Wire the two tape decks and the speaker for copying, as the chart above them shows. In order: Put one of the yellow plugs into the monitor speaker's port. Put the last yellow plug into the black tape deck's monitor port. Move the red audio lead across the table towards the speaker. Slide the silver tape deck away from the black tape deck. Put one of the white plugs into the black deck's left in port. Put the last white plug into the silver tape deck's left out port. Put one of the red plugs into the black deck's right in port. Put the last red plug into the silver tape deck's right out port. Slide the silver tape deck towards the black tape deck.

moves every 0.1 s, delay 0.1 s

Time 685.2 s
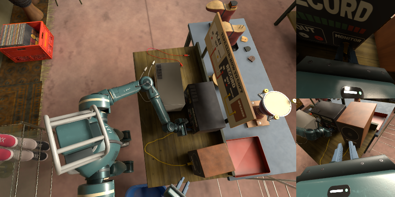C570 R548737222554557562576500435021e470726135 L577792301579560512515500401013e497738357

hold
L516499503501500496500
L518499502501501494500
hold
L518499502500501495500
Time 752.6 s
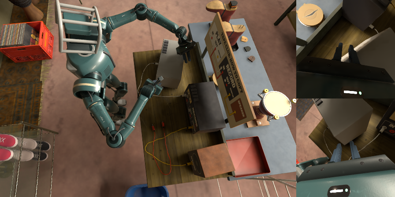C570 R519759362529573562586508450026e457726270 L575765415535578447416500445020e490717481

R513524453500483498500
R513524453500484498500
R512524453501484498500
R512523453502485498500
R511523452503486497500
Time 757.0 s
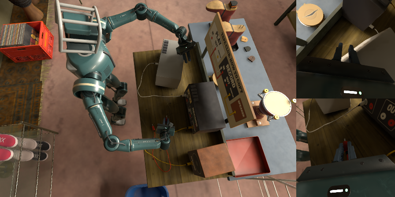C570 R534787316521560578597500474013e449739268 L575765415535578447416500445020e490717481

R523507530501528500500
R524504529500528500500e505493501
R523498528500527500500e512485503
R518495523501521499500e514483504
R512496517501516499500e514485505
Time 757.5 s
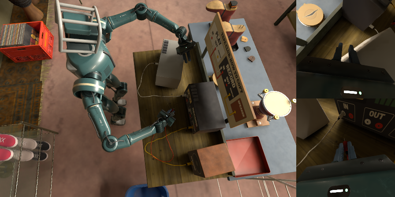C570 R546788331554560559573500432013e451735268 L575765415535578447416500445020e490717481

R508497514501513500500
R507497514501512501500
R508499516500513501500
R510501517500515501500
R513500516500517500500
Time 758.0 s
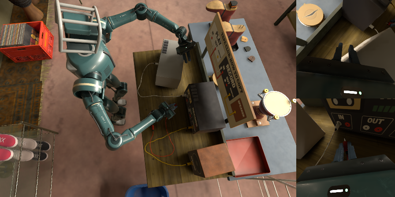C570 R550788339567560544555500417014e458733271 L575765415535578447416500445020e490717481

R516502515501519499500
R522506515501523499500
R525509513500524499500
R522509508500521499500
R515507503500515499500
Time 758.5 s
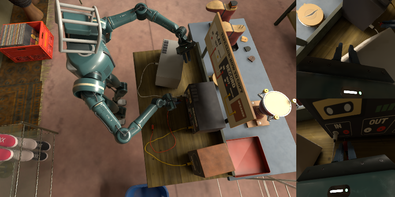C570 R561790346579559517521500402014e469746283 L575765415535578447416500445020e490717481

R507504501
R502501500
hold
hold
hold
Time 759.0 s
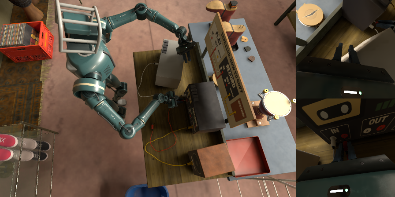C570 R563792346581558510512500401014e471748285 L575765415535578447416500445020e490717481

R504501500500501500500
R508501501500502501500
R508501501
R506500501500501500500
R505500501
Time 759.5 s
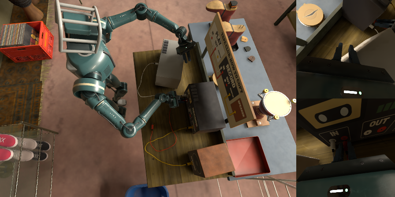C570 R566792346581559508510500400014e472748288 L575765415535578447416500445020e490717481

R505500501
R504500500
hold
hold
R506500500500500499500
R509500501
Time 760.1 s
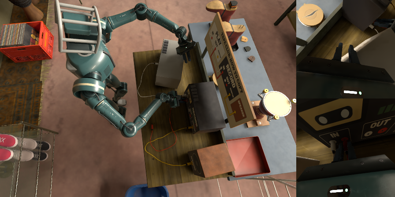C570 R567792347580559508510500400014e473748288 L575765415535577447416500445020e490717481

R512500501500500498500
R512500502
R515500502500500497500
R517500502
R516500502
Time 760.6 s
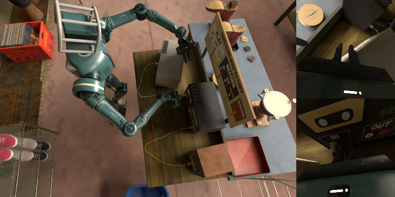C570 R569792347581558508509500400014e474749290 L575765415535577447416501445020e490717480

R515500501501499499500
R515500501501499499500
hold
R515500502
hold
R514500502500500498500
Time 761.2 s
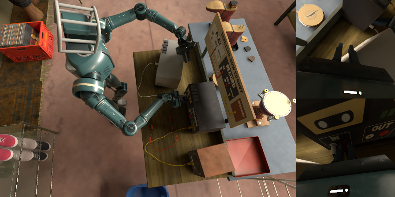C570 R570792347580559508510500400014e475748290 L574765415535577447416501445020e490717480

R507500501
R501500500500500499500 L501502501
R500500500
hold
hold
R500500500
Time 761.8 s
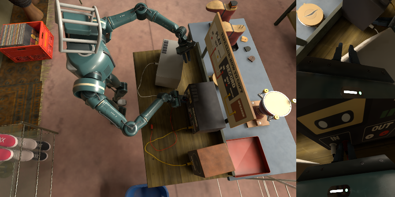C570 R570792347580559508510500400013e474749290 L574765415535578447416500445020e490717481

hold
R500500500500500499500
hold
hold
R500500500500500500512
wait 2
R500499500
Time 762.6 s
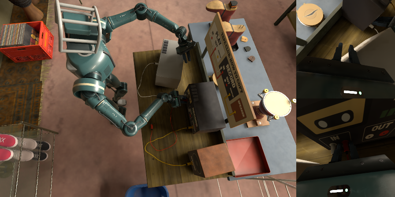C570 R569792347580559508510500400025e474749290 L574765415535578447416500445020e490717481

R496493499
R491486498500499500500e497490492
R486479498500497500500 L500501500
R482477495500494500500
R474481487500486500500
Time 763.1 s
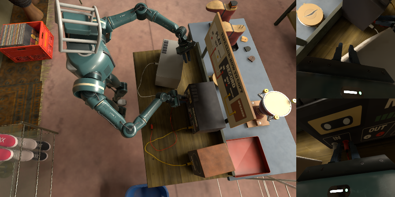C570 R565785346580559510513500401025e471744284 L574765415535578447416500445020e490717481

R468487477500478501500
R469498474500476501500
R475506476500478500500e469476475
R479511478500480501500e475478482
R484510479500482501500
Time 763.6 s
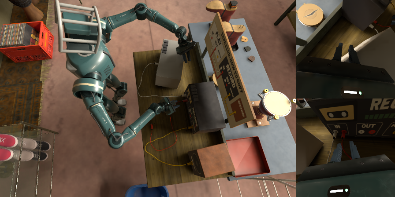C570 R551783336571560538547500412025e454733269 L574765415535578447416500445020e490717481

R487509482499484500500
R488510485499486500500
R485510485499485500500
R480509481499481501500e481517494
R475507477499477501500e482517495
